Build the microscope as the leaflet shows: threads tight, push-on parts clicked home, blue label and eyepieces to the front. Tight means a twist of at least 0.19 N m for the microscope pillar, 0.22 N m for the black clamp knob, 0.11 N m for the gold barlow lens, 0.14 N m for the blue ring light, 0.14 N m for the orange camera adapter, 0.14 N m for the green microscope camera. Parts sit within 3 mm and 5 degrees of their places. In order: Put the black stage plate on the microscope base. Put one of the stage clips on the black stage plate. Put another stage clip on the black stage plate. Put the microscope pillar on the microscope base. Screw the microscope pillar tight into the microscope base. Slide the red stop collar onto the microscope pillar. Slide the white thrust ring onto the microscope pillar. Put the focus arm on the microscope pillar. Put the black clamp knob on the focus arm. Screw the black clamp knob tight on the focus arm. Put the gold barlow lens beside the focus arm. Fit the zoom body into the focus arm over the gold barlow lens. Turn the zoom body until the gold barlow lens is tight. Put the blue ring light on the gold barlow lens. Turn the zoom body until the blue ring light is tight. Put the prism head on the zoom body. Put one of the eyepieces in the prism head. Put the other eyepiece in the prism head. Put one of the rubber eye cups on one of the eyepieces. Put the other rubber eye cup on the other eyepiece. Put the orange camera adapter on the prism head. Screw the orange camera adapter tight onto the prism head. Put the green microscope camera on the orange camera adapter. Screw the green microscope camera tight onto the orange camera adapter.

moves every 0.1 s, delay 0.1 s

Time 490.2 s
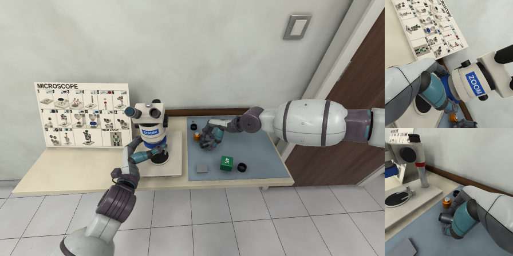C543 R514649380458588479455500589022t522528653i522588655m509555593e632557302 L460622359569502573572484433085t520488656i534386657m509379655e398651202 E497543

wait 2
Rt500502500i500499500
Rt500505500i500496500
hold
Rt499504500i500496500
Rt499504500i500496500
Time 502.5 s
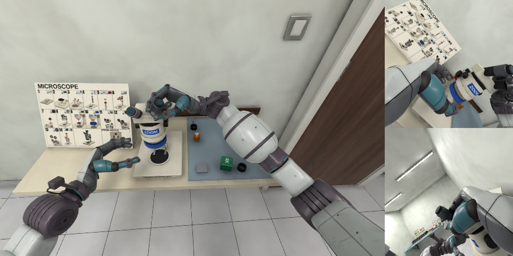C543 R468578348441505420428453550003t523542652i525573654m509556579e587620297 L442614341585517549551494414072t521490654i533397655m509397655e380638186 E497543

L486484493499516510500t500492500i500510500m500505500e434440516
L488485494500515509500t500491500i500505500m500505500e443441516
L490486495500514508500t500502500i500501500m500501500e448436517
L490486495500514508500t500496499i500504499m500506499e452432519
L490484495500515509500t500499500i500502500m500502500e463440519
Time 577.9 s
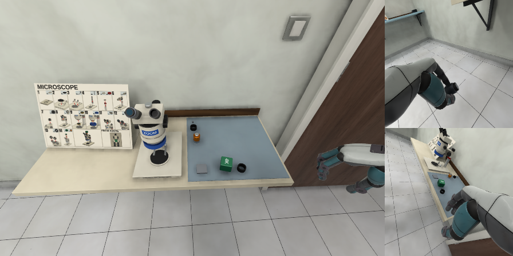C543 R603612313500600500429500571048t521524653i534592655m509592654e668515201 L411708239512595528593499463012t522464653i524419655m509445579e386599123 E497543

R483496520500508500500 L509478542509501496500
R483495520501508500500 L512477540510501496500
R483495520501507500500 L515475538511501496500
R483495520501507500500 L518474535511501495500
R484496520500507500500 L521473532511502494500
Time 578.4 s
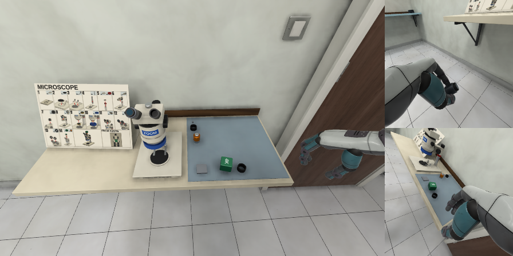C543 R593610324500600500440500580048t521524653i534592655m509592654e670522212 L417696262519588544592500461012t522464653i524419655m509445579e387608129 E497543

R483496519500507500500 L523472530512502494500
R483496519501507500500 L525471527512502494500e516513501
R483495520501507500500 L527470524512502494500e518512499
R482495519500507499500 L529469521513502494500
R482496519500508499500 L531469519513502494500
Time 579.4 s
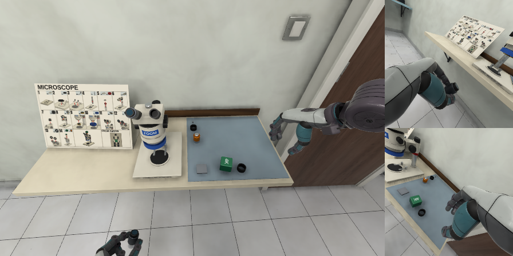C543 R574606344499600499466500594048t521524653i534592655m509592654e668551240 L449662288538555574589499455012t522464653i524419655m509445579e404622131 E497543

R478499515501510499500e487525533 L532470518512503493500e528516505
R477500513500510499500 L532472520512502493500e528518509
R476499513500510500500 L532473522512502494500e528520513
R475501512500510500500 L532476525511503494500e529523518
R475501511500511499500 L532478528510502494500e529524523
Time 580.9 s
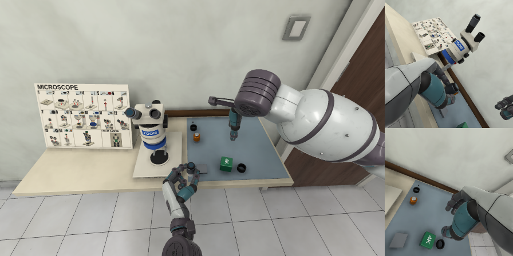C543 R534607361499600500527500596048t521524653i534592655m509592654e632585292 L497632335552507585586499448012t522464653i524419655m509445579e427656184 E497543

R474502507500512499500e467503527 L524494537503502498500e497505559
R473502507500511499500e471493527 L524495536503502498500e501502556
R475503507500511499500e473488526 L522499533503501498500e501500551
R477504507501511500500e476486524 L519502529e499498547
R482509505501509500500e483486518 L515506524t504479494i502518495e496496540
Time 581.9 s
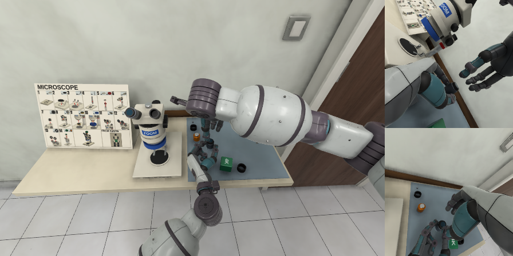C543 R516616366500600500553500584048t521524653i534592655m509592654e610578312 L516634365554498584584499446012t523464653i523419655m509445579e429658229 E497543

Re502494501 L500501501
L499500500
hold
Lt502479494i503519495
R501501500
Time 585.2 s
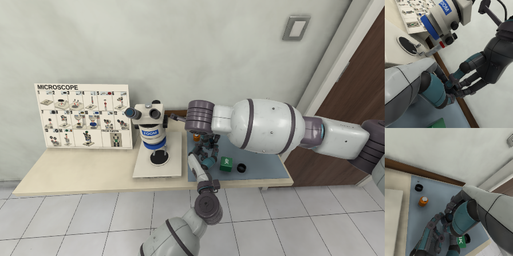C543 R516629365504600501553497585025t521534653i533580655m509580655e611576313 L517634365554498584584499446011t522464653i523418655m509445579e430658230 E497543

Lt501480494
Rt501513497m499495498 Lt500490497i501510497
Ri499491498m499494498 Lt501500500i500501500
Rt501513497 Lt500501500i500499500
hold
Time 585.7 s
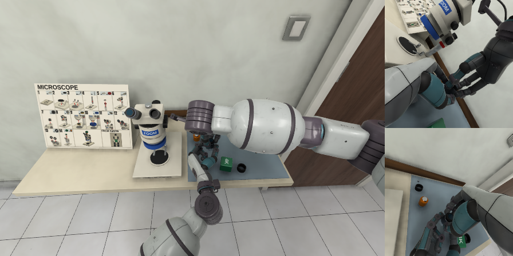C543 R516630365504600501553497585023t521536653i534580655m509579654e611576313 L517634365554498584584499446014t523465653i523417655m509445579e430658230 E497543

Rt502514496i499491497 Lt500500499i500499500
Lt500501500
Lt500505500i499496500m500500501
Lt499509500i499492499m500501507
Lt499507500i499494499m500500507
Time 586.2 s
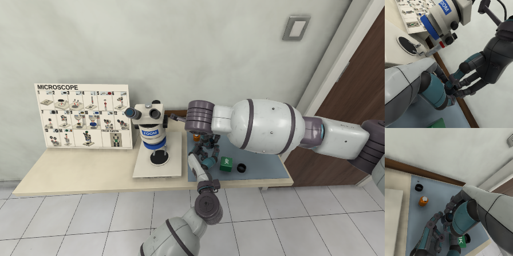C543 R516630365504600501553497585022t521536653i534579655m508579654e611576313 L517634365554498584584499446019t522469653i522414655m509445579e430658230 E497543

Li500497500m500500507
Lm500500507
Lm500501506
L499500499i500501500m500500504
L498501497m500500502
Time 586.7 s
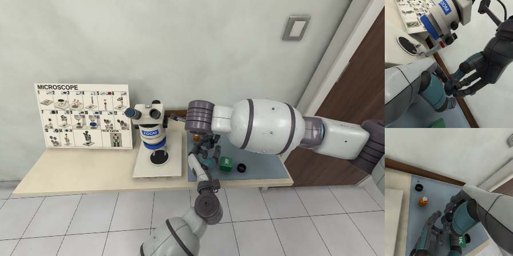C543 R516630365504600501553497585022t521536653i534579655m508579654e611576313 L517634365554498584584499446026t521474653i522409655m509446591e430658230 E497543

L497501495
L496500493
L494500490
L491500486
L489500482
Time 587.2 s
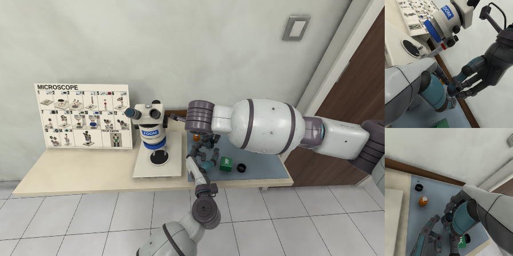C543 R516630365504600501553497585022t521536653i534579655m508579654e611576313 L514634361554499584584499446026t521474653i522410655m509446592e428658227 E497543

L488500481
L488498481
L488497482e485498486
L487493480e483497486
L485489476e482497482
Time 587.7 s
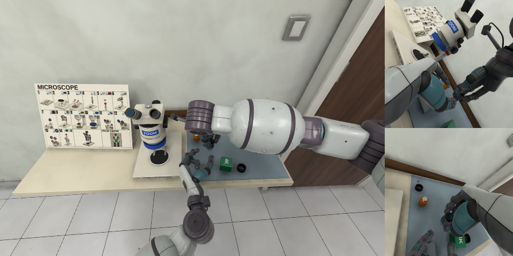C543 R516630365504600501553497585022t521536653i534579655m508579654e611576313 L508633351554499584584499446026t521474653i522410655m509446592e420658218 E497543

L484485474e482497480
L484483474e483496481
L488486481e487496487
L494493491
hold
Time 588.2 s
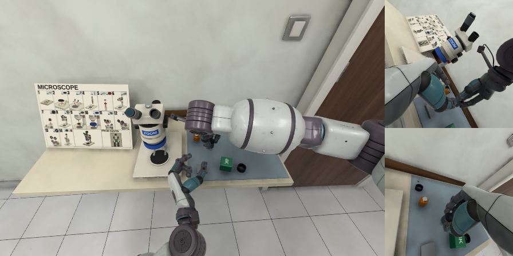C542 R516629365504600501553497585022t521536653i534579655m508579654e611576313 L500626339554499584584499446026t521474653i522410655m509446592e411656209 E497543

hold
hold
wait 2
Lt500504501i500494501m499500505
Lt500516503i502485502m499497524
Lt500528501i505474501m498471550
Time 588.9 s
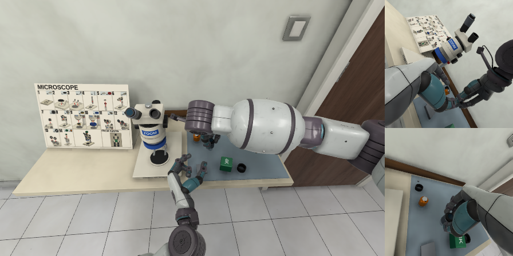C543 R516629365504600501553497585022t521536653i534579655m508579654e611576313 L500626339554498584584499446028t521475653i522408655m509446594e411655208 E497543

Lt500529499i509470498m500433553
Lt500523496i507481498m502437533
Li506488498m503459510
Lm501481500
hold
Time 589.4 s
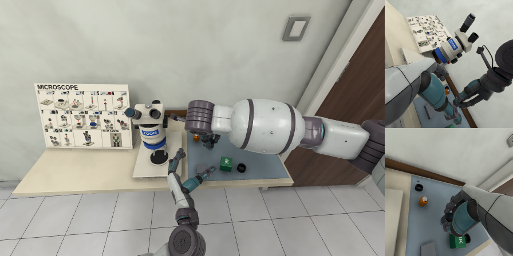C543 R516629365504600501553497585022t521536653i534579655m508579654e611576313 L500626339554498584584499446115t521512652i532373654m509379655e411655208 E497543

Lt500501500m500495499
hold
hold
R501493499500492500500 L484498489500502500500t500491501i501503500m500503500
R502486499499485501500 L468496478500503501500i501506500m500507500
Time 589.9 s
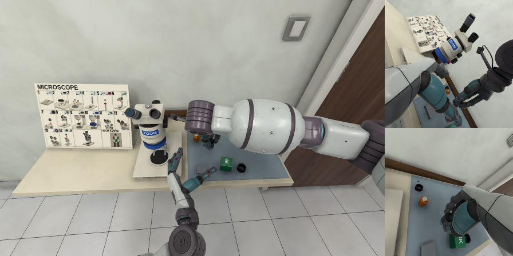C543 R516629365504600501553497585022t521536653i534579655m508579654e611576313 L500626339554498584584499446119t521514652i533372654m509370654e411655208 E497543

R502481498499482501500t503515497i498490497e523482491 L461494473500504501500t500492501i500508500m500510500
R501481497500481501500t503516496i498489497m500494498e523482490 L461493475500505500500t500496500i500503499m500505500
R502482499500481501500t503518495i498488496m500493497e522484489 L460493479500505500500i500501499m500505500
R502484499499481501500e522487488 L460493482500505501500t500497500i500499500m500501500
R502482499499481501500e521486488 L458491486500506501500t500493501i500503500m500504500
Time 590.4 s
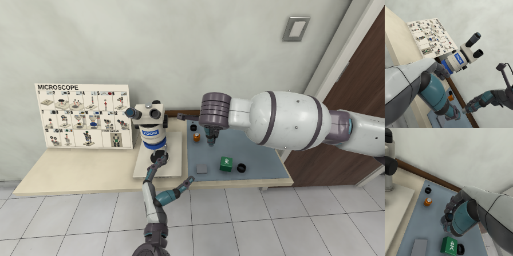C542 R517621364503600501524498597022t521536653i534579655m509578654e621568309 L481623327560499580580499440102t521503653i534381655m509379654e385643197 E497543

R501482498499481501500i498489497m500494498e520486488 L456489491500507500500t500500501i500501500m500501500
R500481497500481501500e518486488 L456488498500508500500t500502500
R500482496500481501500e517487488 L456487504500508500500
R499482496500482501500 L456485509500509500500
R498482495500482501500 L457485511500509500500
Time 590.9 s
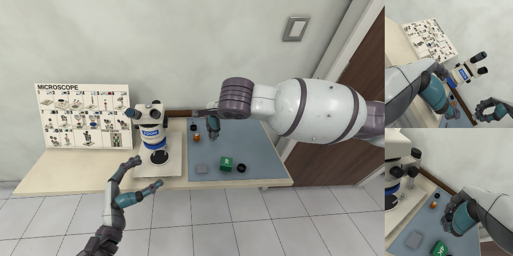C543 R517612363502600501488499599022t521536653i535579655m509578654e631561303 L458617323571500571571500429099t521502654i534382655m509382654e353615194 E497543

R497481494501481500500 L458484512500509500500
R496481493501481499500 L458484514500509500500
R495480492502481499500 L460482518500510500500e473439511
R494481491502481499500e508487494 L464482522499511500500e480447513
R493481490502482499500e506487495 L472480527498512499500e487465511
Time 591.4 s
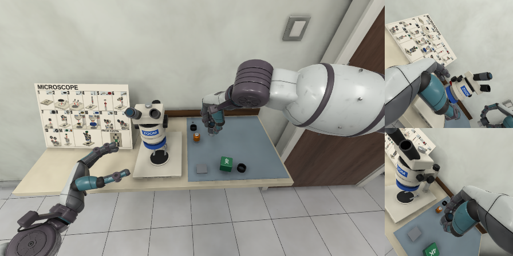C543 R515601359503600505455497589022t521536653i535579655m509578654e636555299 L436608329583500556556500417100t521502653i534382655m509382654e333581198 E497543

R493481490503483499500e505489496 L480480529497512498500e496489508
R494485491502486499500 L488484525497509499500e501505506
R496489493501490499500 L494489519497506499500e501507506
R496491494501491499500 L497491516498505499500e499500512
R496491495501492499500 L498491516498505499500
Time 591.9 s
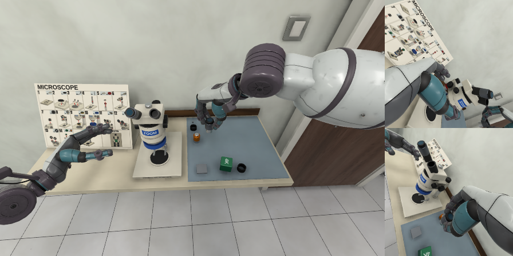C543 R512593355503599510431495573022t521536653i535579655m509578654e638550297 L427600342592500539539494408100t521502653i534382655m509382654e331575202 E497543

R496491495501493500500 L499492516498504499500
R497492496501493500500 L500493514498504499500
R497493496501493500500 L500494512498504500500
R497493496501494499500 L500493512498504500500
R497494495501494499500 L499494512498504500500
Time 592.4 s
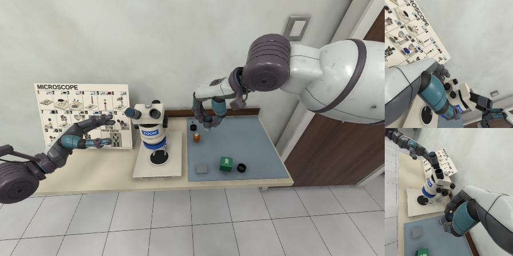C543 R510588352503599513422494562022t521536653i535579655m509578654e639548297 L427595349595500530530491405100t521502653i534382655m509382654e329567213 E497543

R497494496501494500500 L500494512498504499500
R496491494502491499500 L505494514498504499500
R493485491503486498500 L514493515498504500500e503506518
R489482489504483497500 L520495514
R488482488504482497500e494487506 L524498509
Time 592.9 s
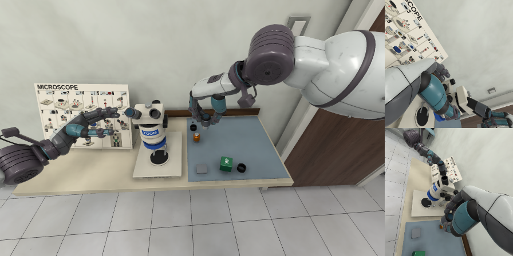C543 R508583349503598518412494548022t521536653i535579655m509578654e638546297 L430592356597500522522487403100t521502653i534382655m509382654e329565222 E497543

R487484488504482496500 L518500505500500500500
R486485489505483496500i497488496 L508499502
R485486490506483495500 L501500500500500500500
R484487490506483495500
R483488490506484494500
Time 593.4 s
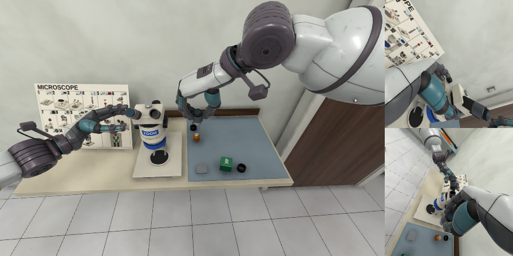C543 R500575344503596529401498516022t521536653i534579655m509578654e634541302 L437592359598500522521487403100t521502653i534382655m509382654e331570227 E497543

R482490491506484494500
R480491492507484493500
R480493492508485493500e479486516
R479494492508485493500
R478494492508485493500
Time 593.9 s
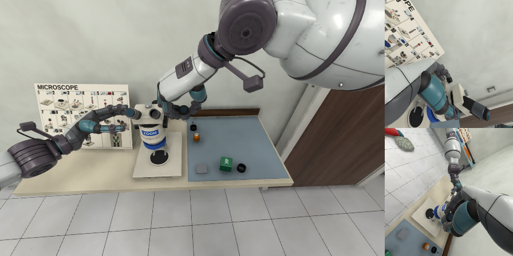C543 R491570339503591542401510487022t521536653i534579655m509578654e624536310 L437592359598500522521487403100t521502653i534382655m509382654e331570227 E497543

R478494493509486493500
R478495493509486492500
R478496493509486492500
R478496492509486493500
R478496493510486493500e474486512
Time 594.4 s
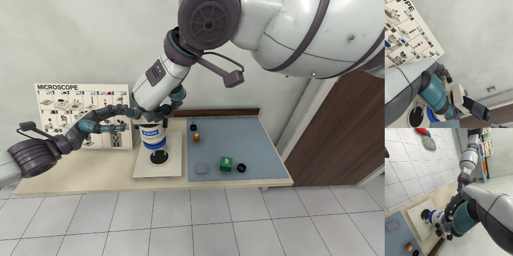C543 R479566336502582558411527464022t521536653i534579655m509578654e610530319 L437591359598500522521487403100t521502653i534382655m509382654e331570227 E497543

R479497494510486492500e474484511
R483501499507488494500
R488506506504493497500
R495512511502497498500
R499512512
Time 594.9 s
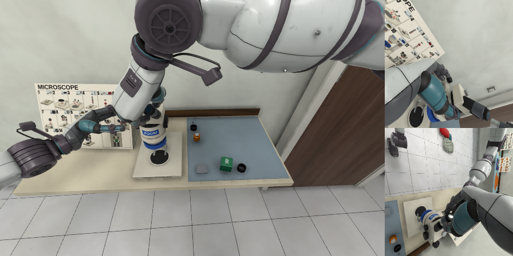C542 R469566336496573569424543451022t521536653i534580655m509578654e599525324 L437591359598500522521487403100t521502653i534382655m509382654e331570227 E497543

R500509509
R500504504
hold
R500500500
hold
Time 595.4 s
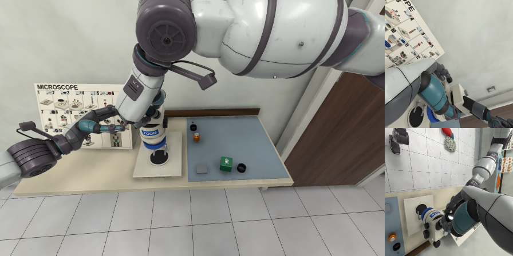C543 R468570339496572569425544450022t521536653i534580655m509578654e598528325 L437591359598500522521487403100t521502653i534382655m509382654e331570227 E497543

hold
L502500501
L508500502
L515500504
L519500504
L519500504
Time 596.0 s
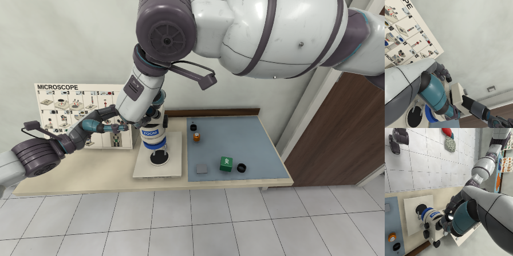C543 R468570340496572569425544451022t521536653i534580655m509578654e598528325 L441591359598500522521487403100t521502653i534382655m509382654e332573228 E497543

L516500504
L512500503
L509500502
L506500501
L504500500
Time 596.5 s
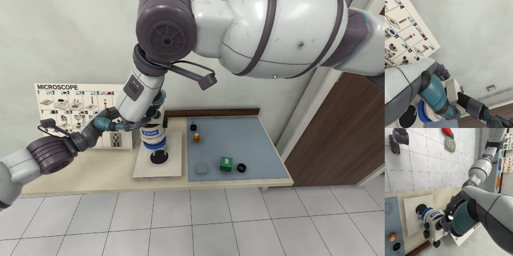C543 R468570339496572569425544451022t521536653i534580655m509578654e598528324 L448591361598500522521487403100t521502653i534382655m509382654e335580232 E497543

L502500500
hold
hold
Lt502487501i496512501
Lt503479502i497513501
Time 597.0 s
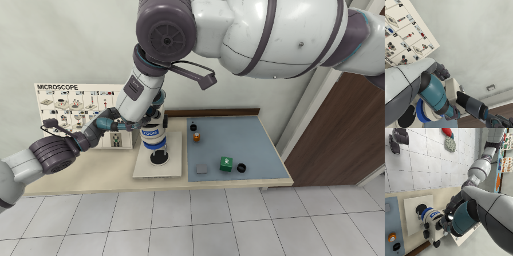C543 R468570339496572569425544450022t521536653i534580655m509578654e598528325 L449591361598500522521487403099t521502653i533382655m509382654e335581233 E497543

Lt501480502i500506502
Lt501480500i501506501
Lt501480500i501506501
Rt502517496 Lt500480499i500507501
Lt499480499i500506501
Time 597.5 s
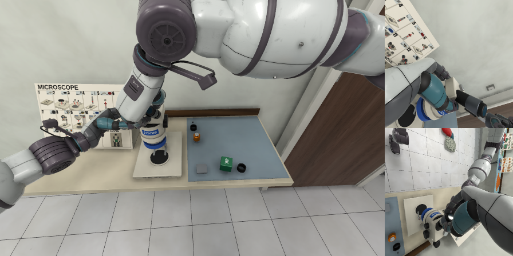C542 R468570340496572569425544451022t521536653i534579655m509578654e598528325 L449591361598500521521487403077t523485656i532393657m509382654e335581233 E497543

Lt498480499
Lt497480499
Lt498480499
hold
hold
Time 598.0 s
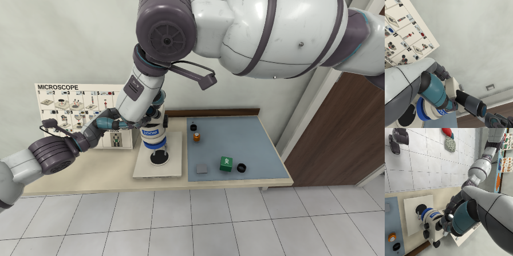C542 R468570340496572569425544451022t521536653i534579655m509578654e598528325 L449591361598500521521486403076t522484656i532392657m509382654e335580233 E497543

R500501502500499500500 L500501503
R500501502501499501500 L500501502
R500501503 L500500501
L500500501
hold
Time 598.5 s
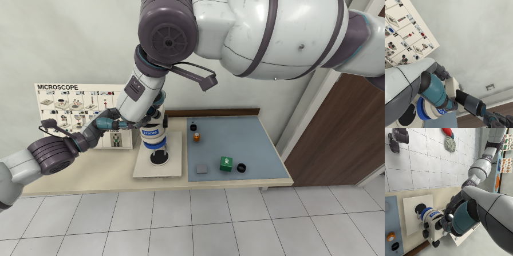C542 R468570340495571570425544450022t521536653i534579654m509578654e599528325 L449591360598500521521486403075t521482656i532391657m509382654e335580232 E497543

R500501501
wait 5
R500500501
hold
hold
R500501502501500500500
R500501503
